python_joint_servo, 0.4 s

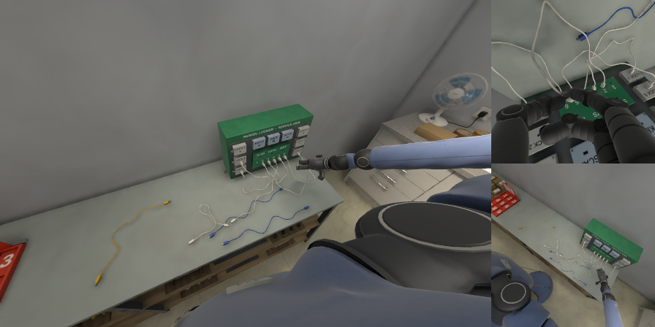R joints 49 95 -93 114 -2 -7 22, 605 -609 184, 68 22 -70, 12 91 40, 0, tips 0 -24 168, 15 2 172, -15 -25 119. Torso joints 931. Base. Head -24 47. Camera 126 -43 926, 62 -27 -73, -40 -92 -1
arm.servo_j([0.863, 1.653, -1.621, 1.995, -0.039, -0.129, 0.382])
arm.gripper.move(0.000)
arm.move_thumb(0.000, -0.024, 0.168)
arm.move_index(0.015, 0.002, 0.172)
arm.move_middle(-0.015, -0.025, 0.119)
torso.move(0.931)
base.move(0.000, 0.000, 0.000)
head.move(-0.412, 0.819)

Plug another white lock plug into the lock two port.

arm.servo_j([0.874, 1.637, -1.574, 1.903, -0.070, -0.230, 0.587])
arm.move_thumb(0.000, -0.015, 0.164)
arm.move_index(0.015, -0.017, 0.161)
